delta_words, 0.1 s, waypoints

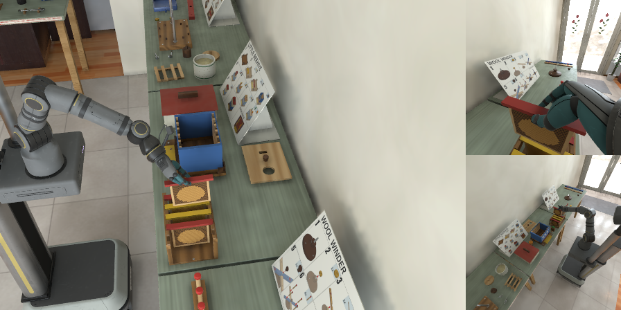R -147 1071 1018, 68 73 10, 16 -1 -99, 7, tips 13 26 105, 13 54 105, 5 37 55. Base. Camera 1350, 0 69 73, 100 0 0

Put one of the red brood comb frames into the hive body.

R left 2 up 6 away 69 ccw 1 tipleft 1 close 7t501509498i502493498m500500500
